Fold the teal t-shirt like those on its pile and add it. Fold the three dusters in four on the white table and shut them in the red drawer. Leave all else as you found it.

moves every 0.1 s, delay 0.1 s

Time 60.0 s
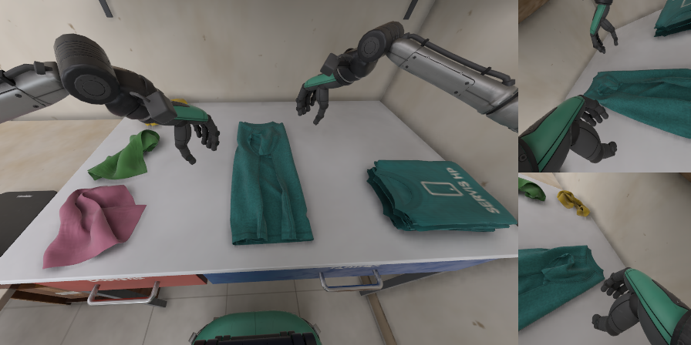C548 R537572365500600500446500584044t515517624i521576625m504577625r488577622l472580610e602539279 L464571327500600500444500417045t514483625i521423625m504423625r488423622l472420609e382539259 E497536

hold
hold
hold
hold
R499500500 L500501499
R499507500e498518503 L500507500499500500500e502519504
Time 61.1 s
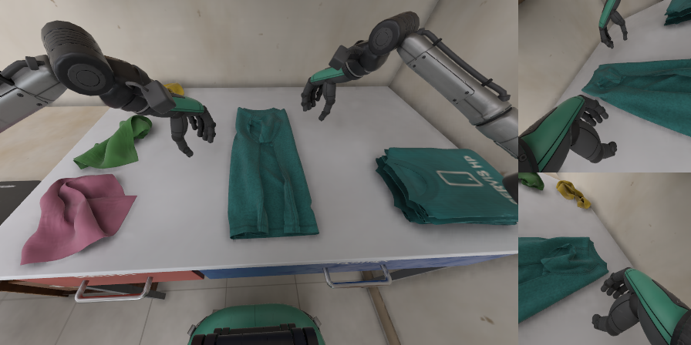C551 R539572360500600499446501584044t515517624i521576625m504577625r488577622l472580610e601547276 L463571324500600499447499415045t514483625i521423625m504423625r488423622l472420609e384547257 E497536

R500502497501500500500e491534508 L500504497e507535509
R500497499e493516504 L500498498e506517505
L500496499501500500500e503503500
R502502499 L500503499500500500500e498499499
hold
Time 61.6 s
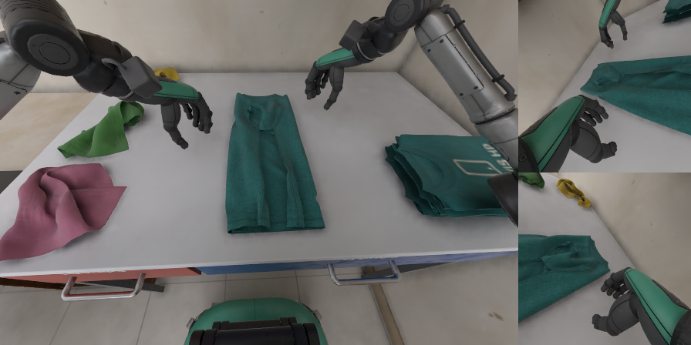C553 R539567357500600500446500584044t515517624i521576625m504577625r488577622l472580610e598554276 L463566321500600500447500415045t514483625i521423625m504423625r488423622l472420609e387555258 E497536

L500502500499500500500
hold
hold
R496498505 L505498518m500501500l500501500
R492497512500499500500m500499500l500499500 L510496536i500501500
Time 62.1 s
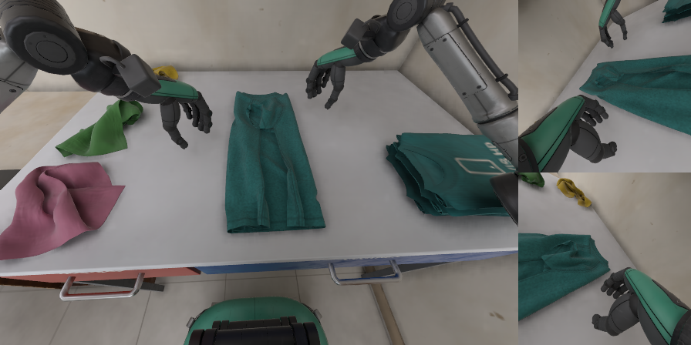C553 R540566356500600500446500584044t515517624i521576625m504577625r488577622l472580610e599553275 L463566320500600499447500415045t514483625i521423625m504423625r488423622l472420609e387554258 E497536

R490497516500498500500 L513495546
R491498516500497500500t500501500r500499500 L513496545
R491497514 L513496543
R491497514500498500500i500499500 L512496541r500501500
R491499514500498500500 L512498539
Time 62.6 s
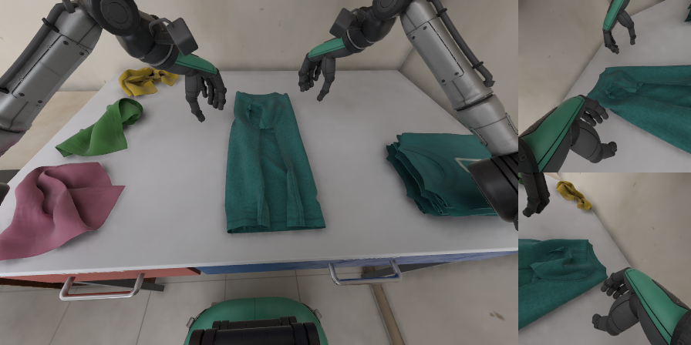C553 R535565363500600500443500582043t515518624i521576625m504576625r488577622l472579610e592552280 L470564342500600499447499416044t514483625i521424625m504424625r488423622l472421609e399553271 E497536

R491499514500498500500 L511499537
R491500513501498500500 L511499535
R491499513501498500500m500499500l500499500 L510499533502500500500t501499500l500501500
R491499512500498500500 L510499531i500501500m500501500
R491499513500498500500 L509499530
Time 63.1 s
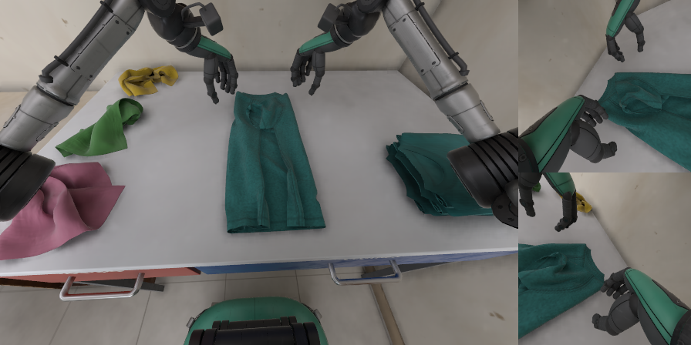C553 R531565370500600500440500580043t515518624i521576625m504576625r488576622l472578610e585549285 L475564360500600499446499416044t515482625i521424625m504424625r488424622l472422609e412550280 E497536

R491500512 L509501527
R491502512 L508502525
R490502512 L508504524
R491504512 L507505523
R491506511 L507507522
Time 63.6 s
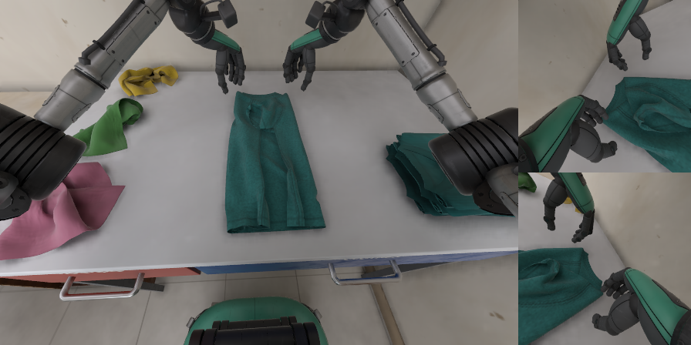C553 R526565377500600499439500579042t515518624i521576625m504575625r488576622l472578610e578547289 L479565373500600499446500416042t515482625i521425625m504425625r488424622l472422609e424545285 E497536

R491508511 L507508521
R491509511 L507510519
R491509511 L507511517
R490509510 L506512515
R491510509 L505511513
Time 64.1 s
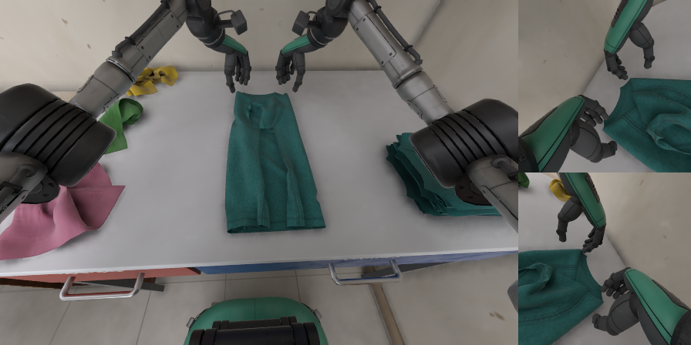C553 R521570382500600499439500579042t515518624i521576625m504575625r488576622l472578610e570545291 L482570383500600499446500416042t515482625i521425625m504425625r488424622l472422609e436541288 E497536

R494507506 L503507509
hold
hold
hold
hold
